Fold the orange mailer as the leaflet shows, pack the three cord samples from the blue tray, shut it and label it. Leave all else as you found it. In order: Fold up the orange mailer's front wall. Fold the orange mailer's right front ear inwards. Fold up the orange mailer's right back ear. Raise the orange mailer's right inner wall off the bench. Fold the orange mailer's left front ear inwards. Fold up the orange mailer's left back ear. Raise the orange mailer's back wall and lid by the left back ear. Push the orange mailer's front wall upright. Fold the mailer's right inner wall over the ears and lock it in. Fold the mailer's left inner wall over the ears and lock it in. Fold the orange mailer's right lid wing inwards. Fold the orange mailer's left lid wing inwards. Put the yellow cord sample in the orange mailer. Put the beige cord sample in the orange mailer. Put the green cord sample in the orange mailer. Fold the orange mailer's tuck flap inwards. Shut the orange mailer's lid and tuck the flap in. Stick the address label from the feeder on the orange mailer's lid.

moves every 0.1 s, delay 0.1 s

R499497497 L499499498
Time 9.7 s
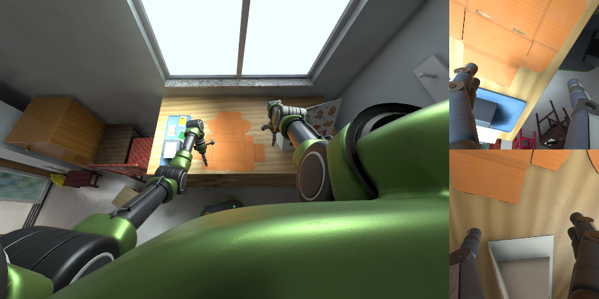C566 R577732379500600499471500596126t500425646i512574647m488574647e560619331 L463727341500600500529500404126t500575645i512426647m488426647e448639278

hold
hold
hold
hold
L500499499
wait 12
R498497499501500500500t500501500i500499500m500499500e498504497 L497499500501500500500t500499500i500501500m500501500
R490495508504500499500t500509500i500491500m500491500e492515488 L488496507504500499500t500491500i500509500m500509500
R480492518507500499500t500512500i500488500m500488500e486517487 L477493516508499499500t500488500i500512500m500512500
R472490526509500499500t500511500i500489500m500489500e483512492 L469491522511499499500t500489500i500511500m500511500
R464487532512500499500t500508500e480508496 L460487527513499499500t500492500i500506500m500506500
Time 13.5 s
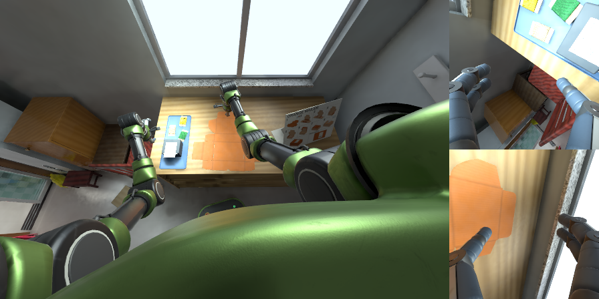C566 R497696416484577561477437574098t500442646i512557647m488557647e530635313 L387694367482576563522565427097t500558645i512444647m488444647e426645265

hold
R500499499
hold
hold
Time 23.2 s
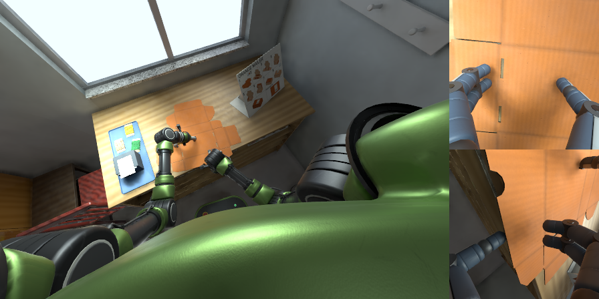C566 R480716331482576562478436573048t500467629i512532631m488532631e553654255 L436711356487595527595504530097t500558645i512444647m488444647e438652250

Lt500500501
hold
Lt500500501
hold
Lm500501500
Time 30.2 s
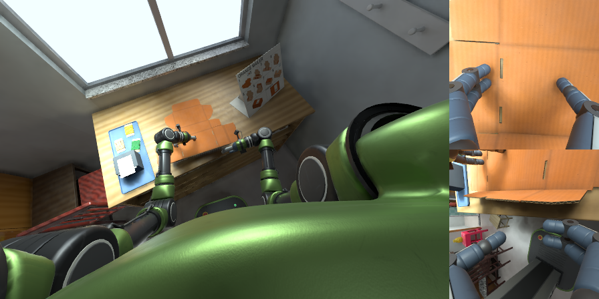C566 R499701335431573499565562544048t500467629i512532631m488532631e547654259 L436711357487595528595504531097t500558645i512444647m488443647e438652251

R487497538498500498500
R483490538496500498500 Lm500505500
R479488533493500500500
R474488528492499503500 Lt500496502
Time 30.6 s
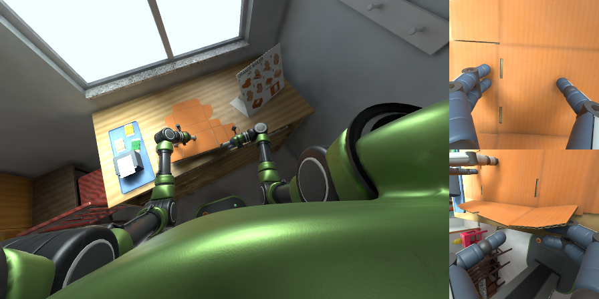C566 R495701346432574497566562542048t500467629i512532631m488532631e546653272 L436711356487595528595504531097t500558645i512444647m488443646e438652250

R468488522491498505500 Lm500505501
R464489516491498506500
R462490510492498508500i500499499
R462493503494498509500 Lm500506501
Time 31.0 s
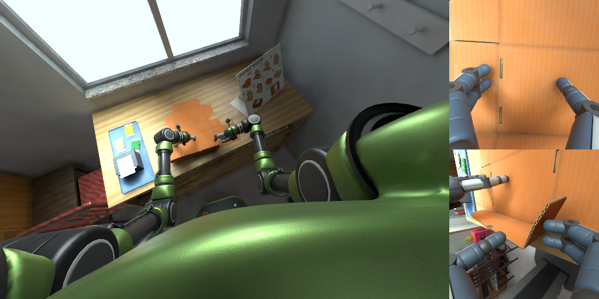C566 R485698353429569488562570537048t500467629i512533631m488532631e544651283 L436711356488595528595503531097t500557646i512444647m488443646e438652250

R467496492496498509500
R472500482497499509500
R480504475 Lm500506502
R486507474
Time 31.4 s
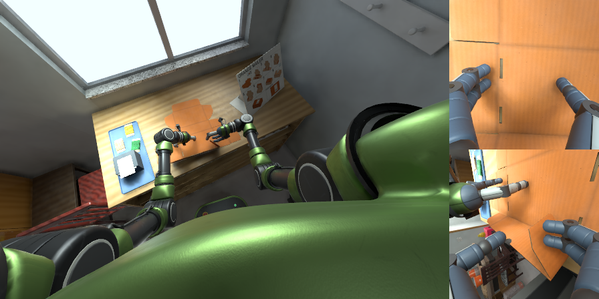C566 R475696351423562484554577534048t500467629i512532630m488533631e542651285 L436711356488595528595503531097t500558646i512444647m488443646e438652250

R491508475m500498499 Lm500506502
R495508479
R498506486 Lt500498501m500504501
R500501495m500499500 Lt500495500i500503500
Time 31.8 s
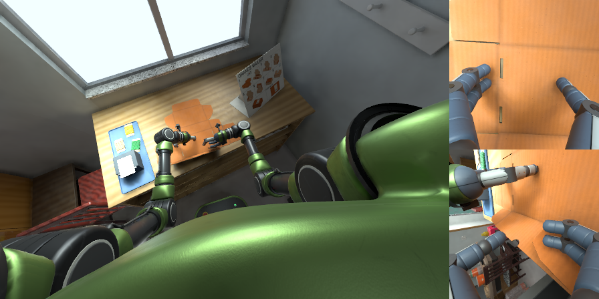C566 R471699343421560483552578534048t500467629i512532630m488532630e543652278 L436711356487595528595503531097t500558646i512444647m488443647e438652250

R503487513 Lt500492501i500506501m500506501
R507470528 Lt500491501m500507501
R513454535501500497500m500500501 Lt500492501i500504500m500507500
R518449534502501493500m500501501 Lt500494501i500501500m500505501
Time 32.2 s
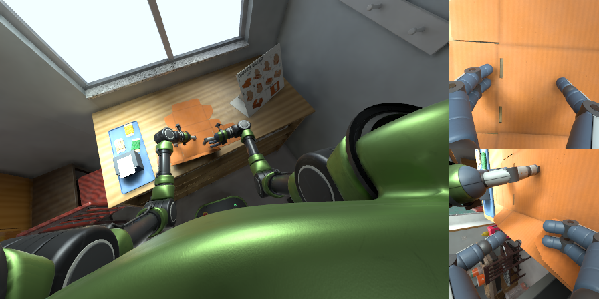C566 R472694347421560483552578534047t500467629i512532630m488531630e543652282 L436711357487595528595504531094t500557645i512448648m488443647e438652250

R521466539502502487500 Lt500496500i500498499m500504500
R521490548502503482500 Lt500497501
R520510556502503479500 Lt500498501i500497500m500503501
R519518559503503477500 Lt500498501i500497500
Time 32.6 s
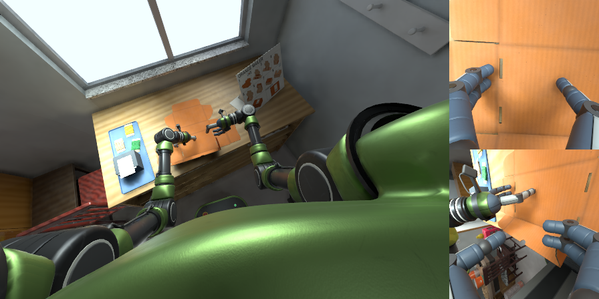C566 R478684359429569486562571534048t500467629i512532630m488532631e542650288 L436711357487595528595504531095t500557645i512448647m488443646e438652250

R517522559503503475500 Lm500502501
R515524555504503475500 Lt500499501
R509518538503502481500 Lt500499500m500501500
R505510520
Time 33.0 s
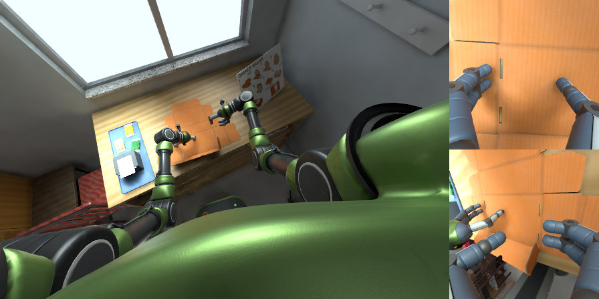C566 R485691378449585490579551534048t500467629i512532630m488532631e540642305 L436711356487595528595504531096t500558645i512445647m488443646e438652250

hold
R500500501501501499500 Li500499500
hold
hold
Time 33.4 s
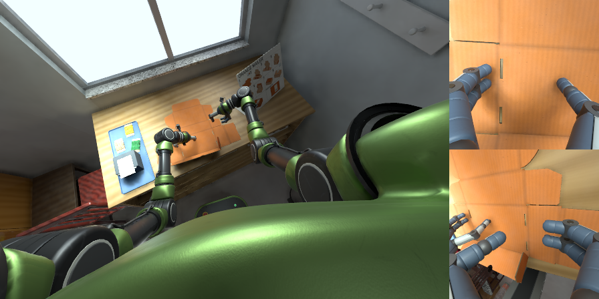C566 R487694383457590492584543533048t500467629i512532630m488532631e539640309 L436711356487595528595504531097t500558645i512445647m488443646e438652250

R500513517503501490500
R500527532504503481500
R499541538505503478500
R499546531504503482500
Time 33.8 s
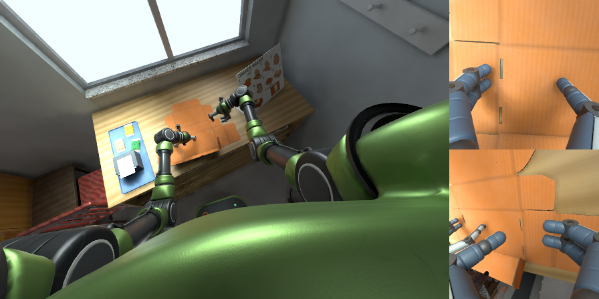C566 R487698388465593494588535533048t500467629i512532630m488532631e537637313 L436711356487595528595504531097t500558645i512445647m488443646e438652250

R499535518503501488500
hold
R500506502
hold
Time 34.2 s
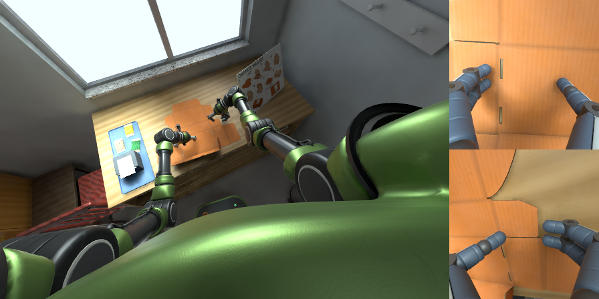C566 R487710396480598498593519532048t500467629i512532630m488532631e532627324 L436711356487595528595504531097t500558645i512445647m488443646e438652250

hold
hold
R499510500
R498519500
